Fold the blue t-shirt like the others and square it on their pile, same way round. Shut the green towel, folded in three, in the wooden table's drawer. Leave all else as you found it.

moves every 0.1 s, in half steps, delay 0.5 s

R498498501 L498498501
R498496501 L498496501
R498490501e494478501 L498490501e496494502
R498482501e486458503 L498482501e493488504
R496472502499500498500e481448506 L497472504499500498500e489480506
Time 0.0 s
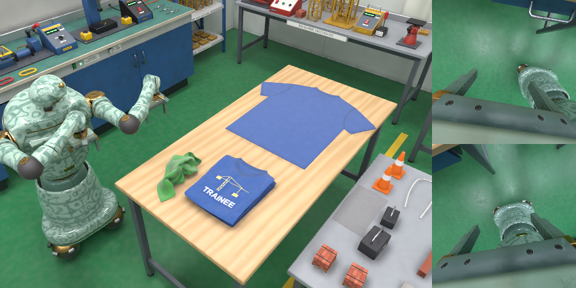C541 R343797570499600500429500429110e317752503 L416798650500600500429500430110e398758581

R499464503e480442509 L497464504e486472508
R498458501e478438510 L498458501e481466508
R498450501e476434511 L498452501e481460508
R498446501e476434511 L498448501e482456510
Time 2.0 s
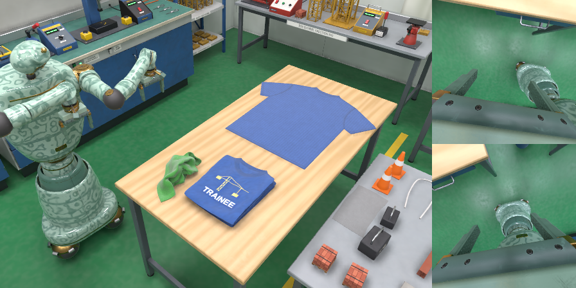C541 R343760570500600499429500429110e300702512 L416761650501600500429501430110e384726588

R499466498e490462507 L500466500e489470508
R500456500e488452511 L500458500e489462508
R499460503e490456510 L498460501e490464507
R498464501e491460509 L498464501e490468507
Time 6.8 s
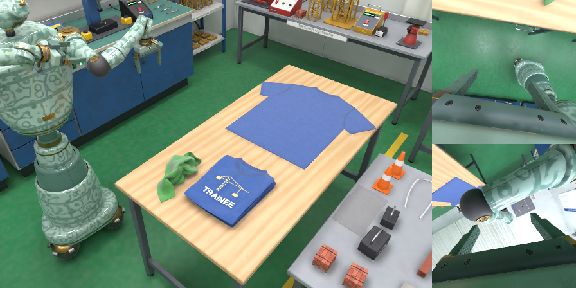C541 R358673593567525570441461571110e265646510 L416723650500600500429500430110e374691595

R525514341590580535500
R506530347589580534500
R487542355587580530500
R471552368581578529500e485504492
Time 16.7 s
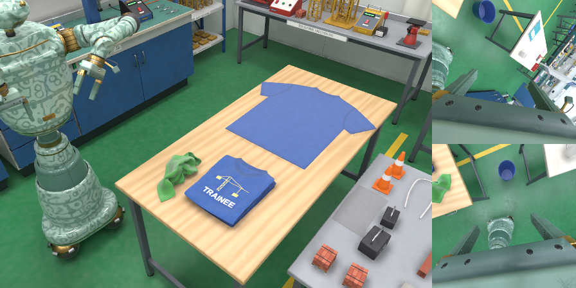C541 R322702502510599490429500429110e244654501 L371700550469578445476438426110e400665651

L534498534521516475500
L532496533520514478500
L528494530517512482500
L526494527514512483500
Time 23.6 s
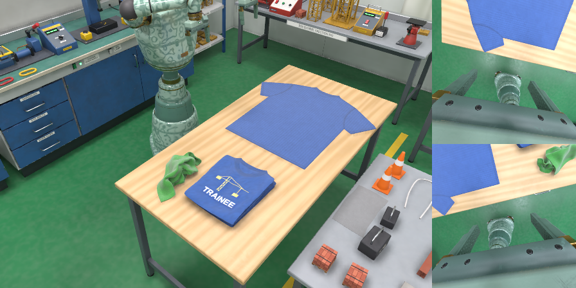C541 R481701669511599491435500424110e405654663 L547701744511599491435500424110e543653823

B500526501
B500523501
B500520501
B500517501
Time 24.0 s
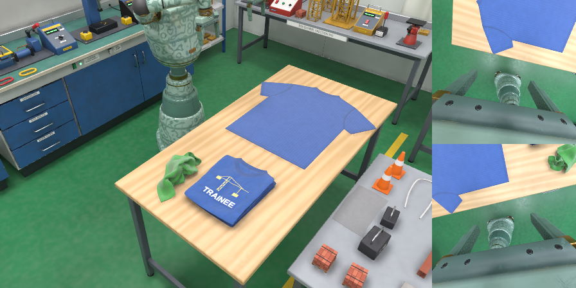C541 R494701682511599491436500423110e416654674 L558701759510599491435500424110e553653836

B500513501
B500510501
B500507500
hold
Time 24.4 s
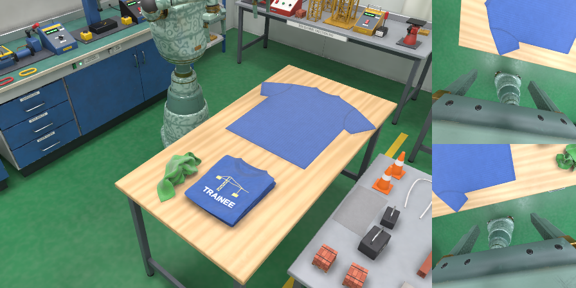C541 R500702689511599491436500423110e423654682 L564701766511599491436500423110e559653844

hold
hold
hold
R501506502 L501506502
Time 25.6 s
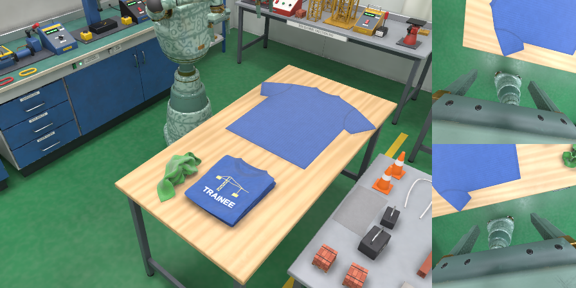C541 R504707693511599491436500423110e426658685 L568706770511599491436500423110e563658848

R500540500e503540494 L500540500e508540498
R498540501501500502500e502540492 L498540501501500502500e508542498
R498542501e504542491 L498542501e510542497
R500536500e502538492 L500536500e508538498
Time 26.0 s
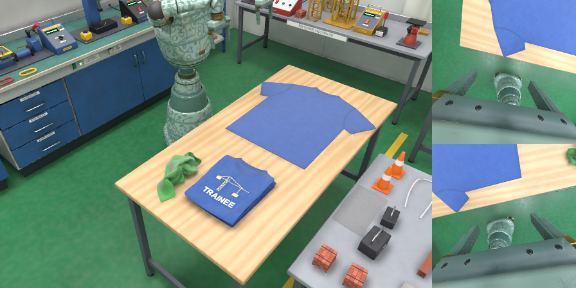C541 R504716693511599491436500423110e427668683 L568716770510599491436500423110e565667847

R500538500e502538492 L500538500e509538500
R498536501e502538492 L499536503e509538500
R501536502e502538492 L500536500e508538498
R501540502e502540492 L500540500e508540498
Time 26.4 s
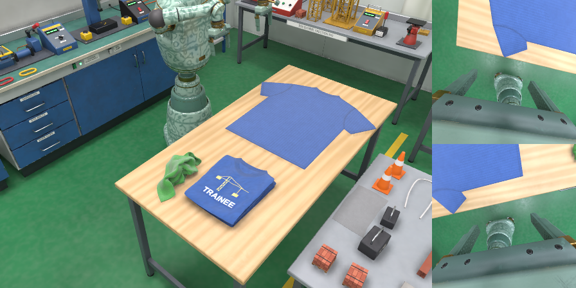C541 R504726693510599492436500423110e428677681 L568726770510599492436500423110e567676847

R500544500e503544489 L498546501e511544499
R500542500e503542489 L498542501e511542499
R498538501e501540490 L500538500e510538497
R498538501e501540490 L500538500e510540497
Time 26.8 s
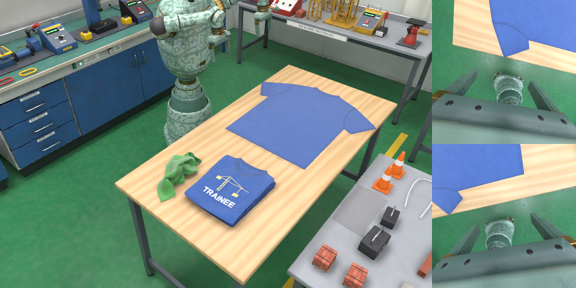C541 R504733693510599492436500423110e428685679 L568733770510599492436500423110e569684847

R500540500e503542489 L500540500e511542499
R501540502e504542491 L498540501e511542499
R498542501e503544489 L498542501e512544498
R498540501e503542489 L498540501e512542498
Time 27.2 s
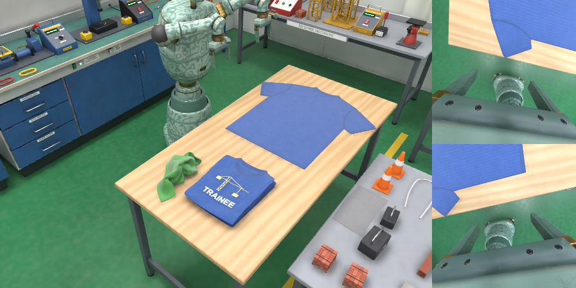C541 R504744693510599492436500423110e429694677 L568743770510599492436500423110e571693847

R500540500e503540489 L500538500e511540499
R501540502e503540489 L499540503e511540499
R499540503e503542489 L499540503e512542498
R498538501e503540489 L498538501e512540496
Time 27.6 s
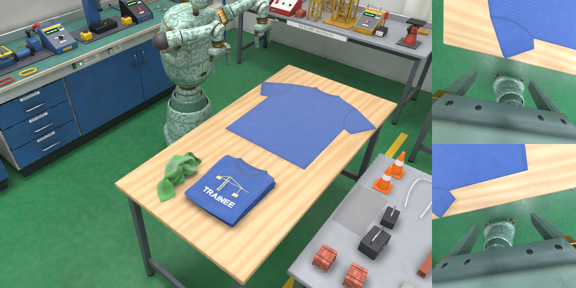C541 R504752693510599492436500423110e430703675 L568752770510599492436500423110e573702846

R498536501e503538489 L498536501e510538497
R498538501e503540489 L498538501e510538497
R498540501e503542489 L498540501e512540498
R498536501e501538490 L498536501e511540499
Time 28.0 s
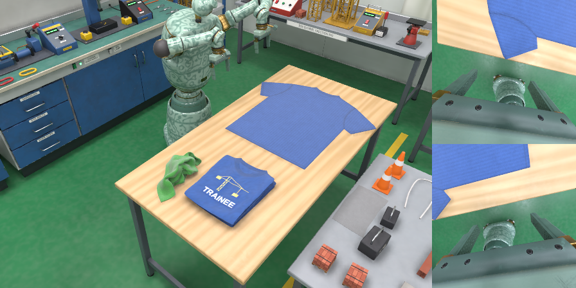C541 R504760693510599492436500423110e430712673 L568760770510599492436500423110e576711846

R497526504e502536492 L498526501499500498500e508536498
R497518504500500500500e502528495 L497518504e506526499
R498510501499500498500 L497510504
R496502502 L496502502
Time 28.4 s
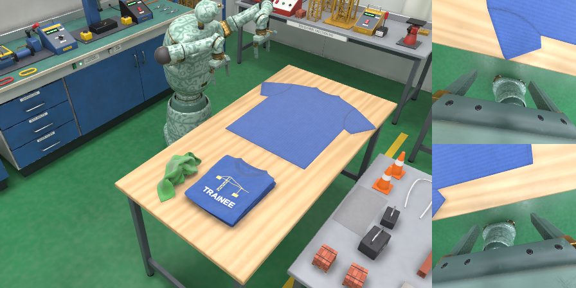C541 R504770693510599492436500423110e431720670 L568770770510599492436500423110e578720846

hold
L500502500
R500502500
hold
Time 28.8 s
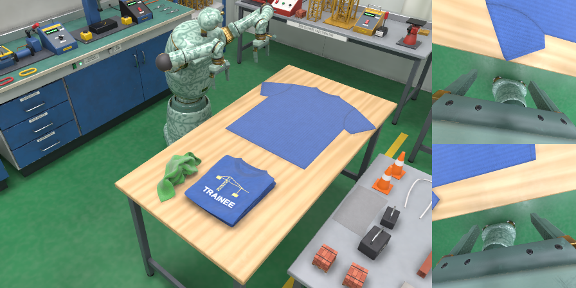C541 R504774693511599491436500423110e431726669 L568774770511599491436500423110e579725846

R500500500500498500500 L498500501500502500500
R503500496500496500500 L500500500500504500500
R506500490500490500497 L501500497500508500496
R508500482499482503500 L501500497502514499500
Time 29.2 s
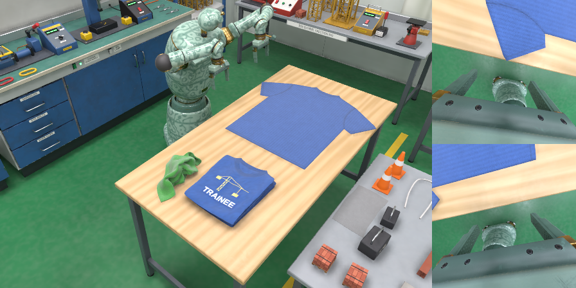C541 R504774694511599491436500423110e431726669 L568774770511599491436500423110e579725846

R511500474499474503496 L501502497503520501497
R514502467499470503500 L502502495503526501500
R516504466499466503496 L503504494503528501496
R516506466497464504500 L503504494503528501500
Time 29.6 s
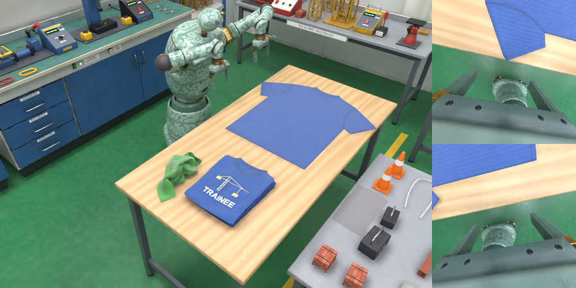C541 R504774693511599491438500422109e431726669 L568774770510599491434500425110e579725846

R516506466496464502497 L503506494502528499496
R514506467498466501500 L503506494504530498500
R512506468499466503496 L503508494504530500497
R512508468499464503500 L502508492503528501500
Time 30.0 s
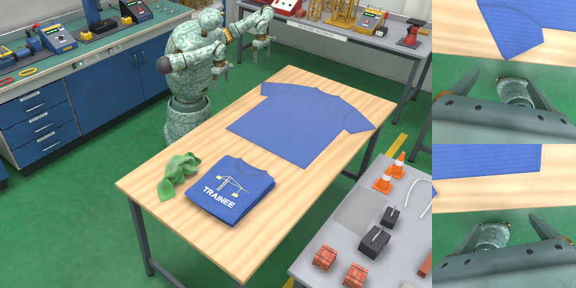C541 R507774686511599494458499409099e433730667 L568774769508599491421501438099e581727844

R512510468497464504497 L503510494503528501496
R512510468497466504500 L503512494503528501500
R512510471499466503496 L503512494503528501497
R512512471499464503500 L505512493502528499500
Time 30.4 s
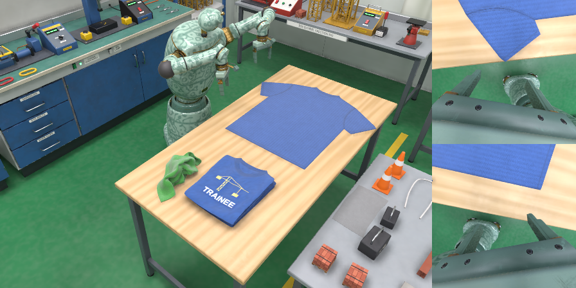C541 R510776679510599496483498402092e435735665 L569776767507599492410503457092e582730842

R510512472498464501497 L505512493502528499496
R510512472496466502500 L503514494503528501500
R508514473497466504496 L503516494503530501496
R508516473499464503500 L503516494503530501500
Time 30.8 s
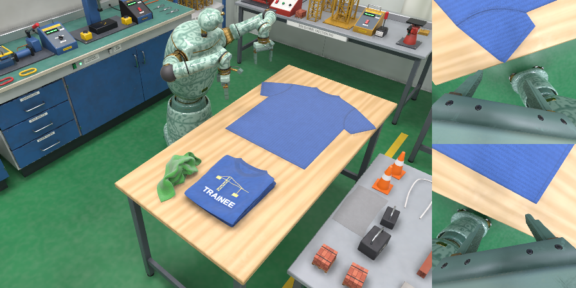C541 R513778673508600498506497400085e438739664 L570778766504600493403502474085e584733840

R508516473499464503497 L503516494504528498497
R506516474499466503500 L504516491504528498500
R507516476497466504496 L504518491503528501496
R507516476496464502500 L505518493503528501500
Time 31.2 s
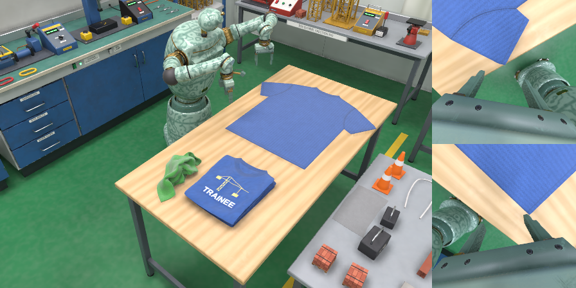C541 R516781666507600499535497406078e441743663 L571782764502600494400502498077e585737838

R505518477498464501497 L504518495503528501496
R505518477499466503500 L503518494503528501500
R505520477497466504496 L504520491502528499497
R505520477499464503500 L505520493502530499500
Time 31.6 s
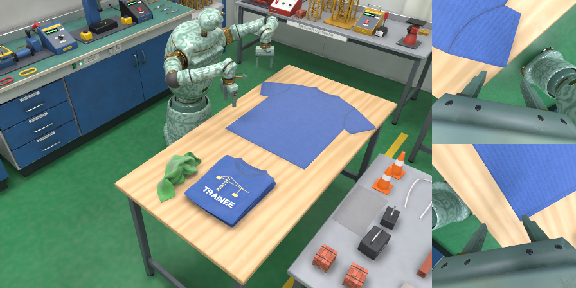C541 R517784661505600501555498417071e444747662 L572785762502600496401503517070e587740835

R504520478499464503496 L503520494503530501496
R502520478499464503500 L505520493503528501500
R502522478496464502497 L505524493502528499497
R502526478498466501500 L505528493502528499500
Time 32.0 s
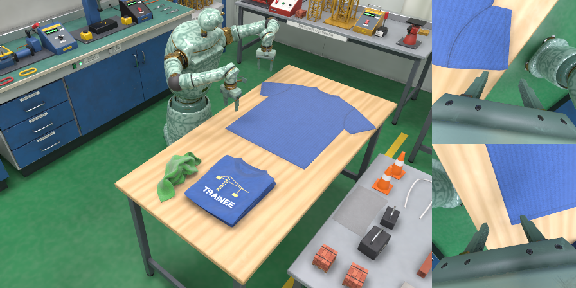C541 R519789655502600501577499437064e447751662 L573790761501600498408501540063e588744832

R503530480500466500496 L504532491500528500497
R502538483500464500500 L506536490500528500500
R502544483498466501500 L504538491499528498500
R500542484497470499500 L505536493499526498500
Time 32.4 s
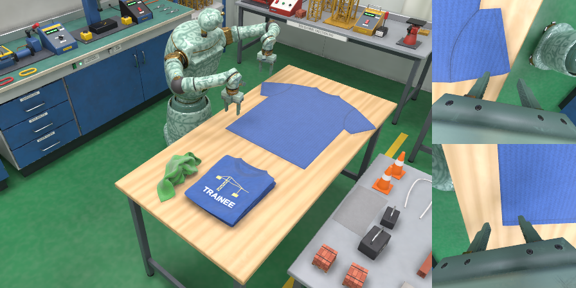C541 R520794650500600500592500460057e450756662 L575795759500600500419500559056e589749830

R501536488499474498497 L503532494500522500497
R498524492500482500500 L503522496500514500500
R500514496500488500500 L501512497500508500500
hold
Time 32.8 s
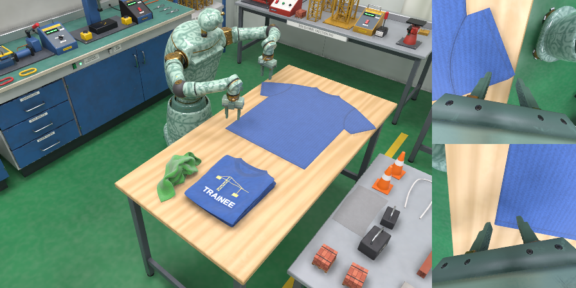C541 R520802646499600501599501485053e452763662 L576802757500600500433500574053e590756827

R500500500 L498502501
hold
hold
hold
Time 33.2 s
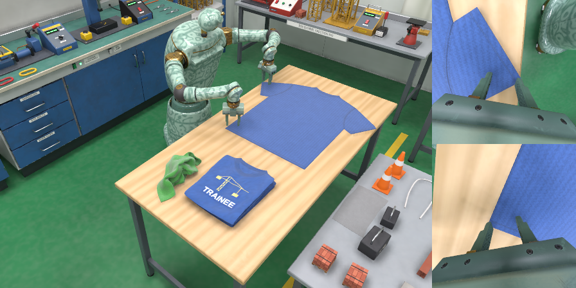C541 R521807644500600501600500498050e452767662 L576807756500600500442500581050e590760826

hold
R499496503
hold
hold
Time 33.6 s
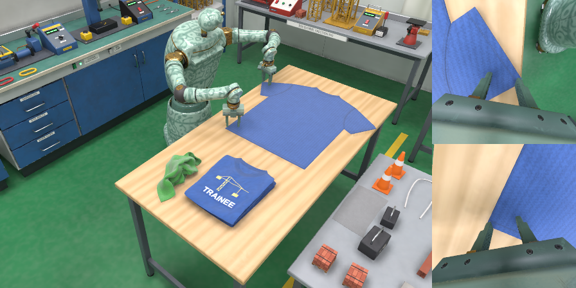C541 R521808644500600501600500500050e452768662 L576808756500600501443500582050e590761826

R498498501
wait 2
R498504501 L500502500
R498512501 L500510500
R498516501 L498516501
R498516501 L498516501
R498514501 L499512503
R500510500 L499510503
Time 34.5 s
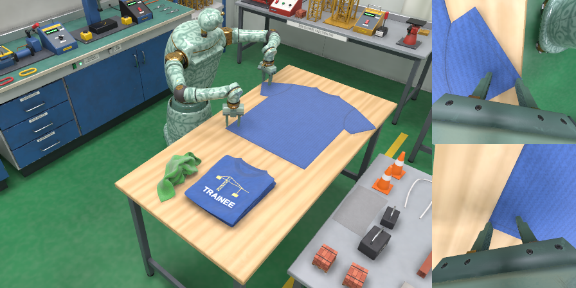C541 R521808644500600500600500500050e452768662 L576808756500600501443500582050e590761826

R500508500 L498510501
L500508500
L500506500
hold
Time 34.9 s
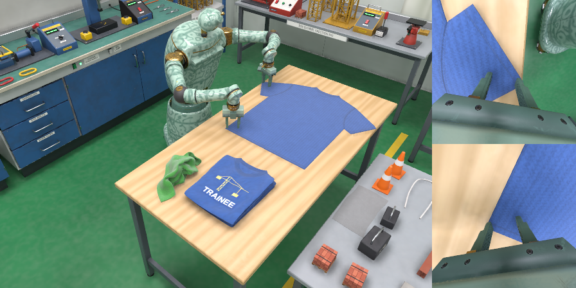C541 R520811644500600501600500500050e452770662 L576811756500600500443500582050e590763827

hold
L500504500
R500506500
hold
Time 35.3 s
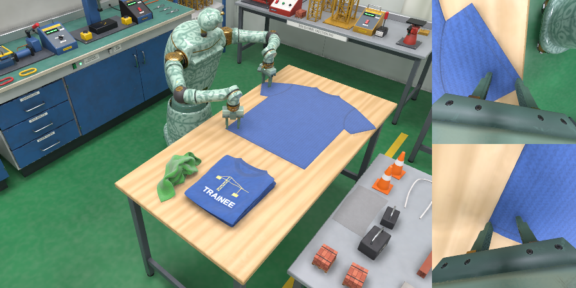C541 R521812644500600500600500500050e452770663 L576811756500600500443500582050e590763826

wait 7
R498504501500500500490 L500504500500500500490
R501506502500500500490 L500504500500500500490
R504506500500500500496 L501506497500500500490
R505506502 L503504496
R507506501500500500492 L504504495500500500493
R507506501 L504506495
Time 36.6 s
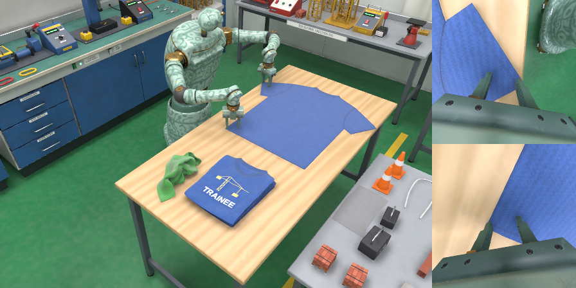C541 R520811644500600500600500500040e452770662 L576811756500600500443500582045e590763826

R505506502501500502495 L504506495500500500494
R504506500 L504504495
R506506499500500500493 L504506495500500500493
R507506501 L504506495
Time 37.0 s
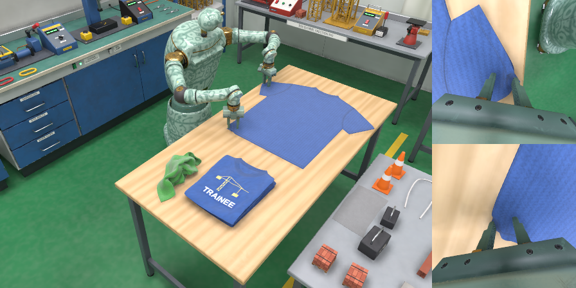C541 R522812644500600500600500500029e453770663 L577811755500600500443500582029e590763826

R505506502500500500494 L504504495500500500495
R507506501 L504506495
R506506499501500502497 L504506495500500500495
R506506499 L504506495
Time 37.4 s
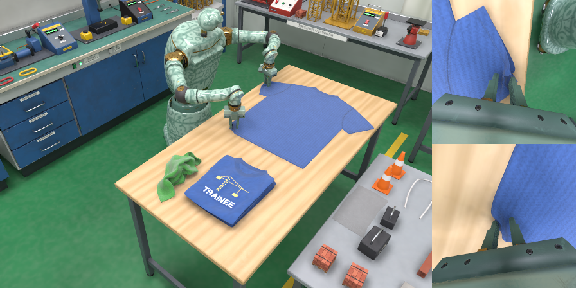C541 R523812644500600500600500500017e454770663 L578811754500600500443500582017e590763825

R504506500500500500495 L504506495502500499495
R505506502 L504506495
R507506501 L503506496
L503506496
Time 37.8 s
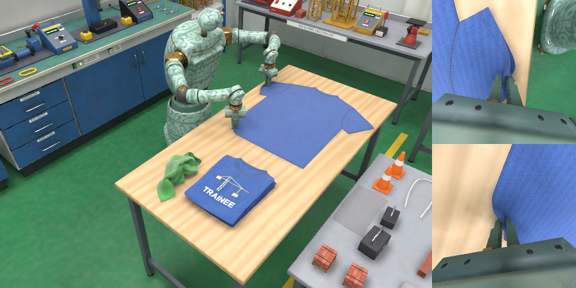C541 R524812644500600500600500500006e456770664 L578811753500600500443500582004e590763824

hold
hold
hold
hold
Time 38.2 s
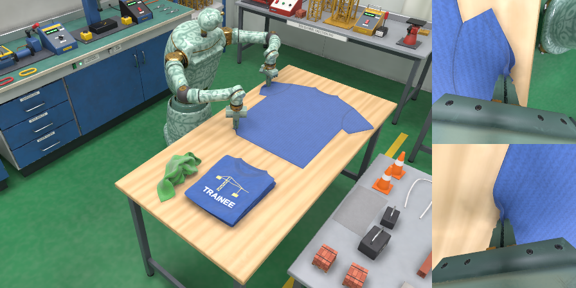C541 R525812644500600500600500500003e457770664 L579811752500600500443500582003e590763823

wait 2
R498502501 L498502501
R496498505 L496496505
R490488507 L491488509
R483478511 L486478512
R479478516 L481476515
R478484519 L480480518
R476490520 L478486519502500504500
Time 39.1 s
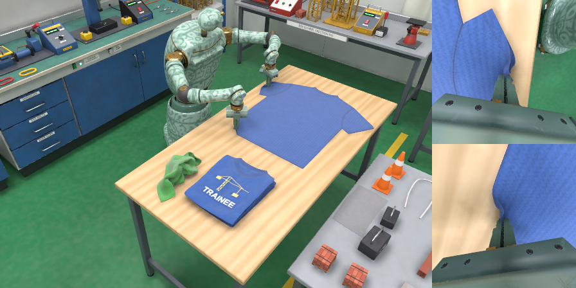C541 R525811644500600500600500500003e456769664 L579811752500600500443500582003e590763823

R475494521 L475492521503500505500
R472496520 L473494521505500504500
R473496521 L474494523506500506500
R474496523 L474494523506500506500
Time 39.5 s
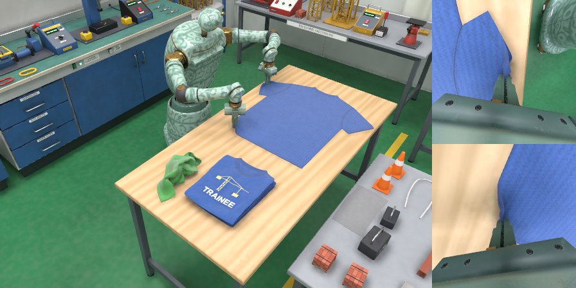C541 R521808647500600500600500500003e452767662 L576807755500600500443500582003e590760826

R473496521 L474494523506500506500
R471496522 L472494524503500505500
R471498522 L472494524503500505500
R469498523 L470494525506500506500
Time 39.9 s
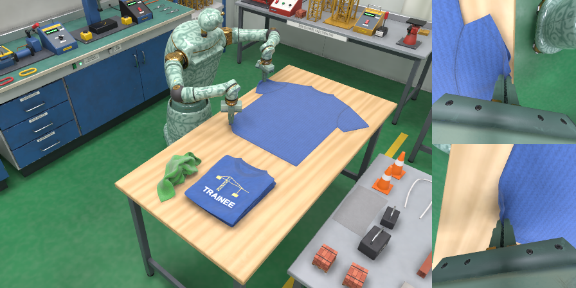C541 R517807651500600500600500500003e445767661 L571806759498600503443496582003e590758828

R470498525 L470496525506500506500
R469498526 L469496526505500504500
R469498526 L469496526505500504500
R469498526 L469496526506500506500
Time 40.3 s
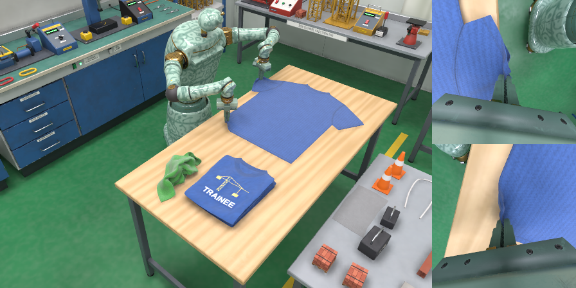C541 R510806656500600500600500500003e439766660 L565804764493600506443491582003e590756830

R467498527 L469498526506500506500
R465498528 L466498530505500504500
R465498528 L464496531503500505500
R466498530 L464498531504500507500
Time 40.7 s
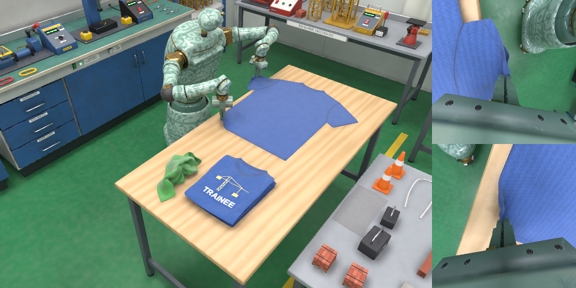C541 R504806662500600500600500500003e433765660 L558803770490599509443487581003e590754832

R464498531 L466498530506500506500
R467500527 L467498527505500504500
R469500523 L470498525505500504500
R478500519 L478500519
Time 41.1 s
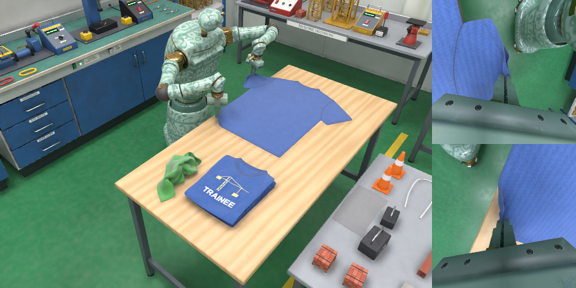C541 R498806667500600500600500500003e426765661 L553803775487598512444483581003e589753835

R486498512 L486500512
L494498506501500502500
hold
hold
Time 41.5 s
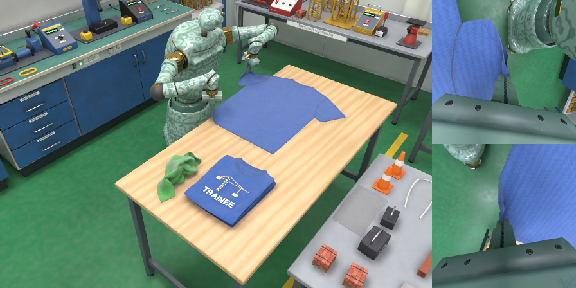C541 R490806673500600500600500500003e419764662 L545803781483597515445478580003e589753837

L498500501
L498500501
hold
hold
